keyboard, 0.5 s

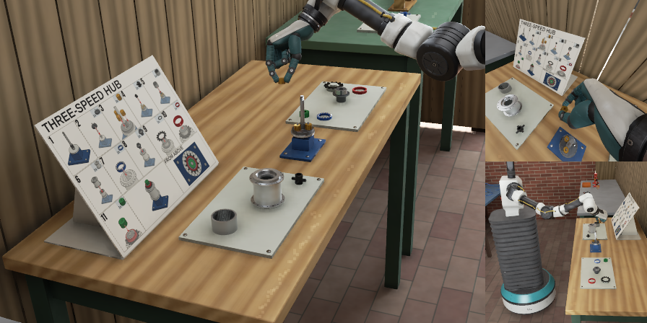R 59 530 1479, -9 86 -50, -99 -1 15, 1, tips 15 36 124, 16 60 125, 6 45 63, -10 42 56, -22 42 51. Base. Camera 735, -3 45 89, 100 6 0

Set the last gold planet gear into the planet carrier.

> d36 f68 w56 i7 e3 l1 x1
